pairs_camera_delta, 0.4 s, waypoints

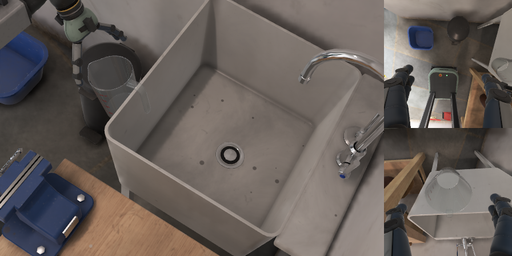R -230 -173 1257, 31 64 71, 52 -74 44, 126, tips 0 -86 139, 12 84 140, -12 84 140. L -432 -432 1206, -11 45 89, 85 50 -15, 126, tips 0 75 145, 12 -74 147, -12 -74 147. Camera 1954, 11 -45 -89

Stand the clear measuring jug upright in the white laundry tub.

R: position x=+15 y=+33 z=+37 rotation rx=-0.2 ry=+0.5 rz=+1.0 thumb thumb_x=+0 thumb_y=+7 thumb_z=+5 index index_x=+0 index_y=-9 index_z=+6 middle middle_x=+0 middle_y=-9 middle_z=+6 | L: position x=+0 y=+0 z=+0
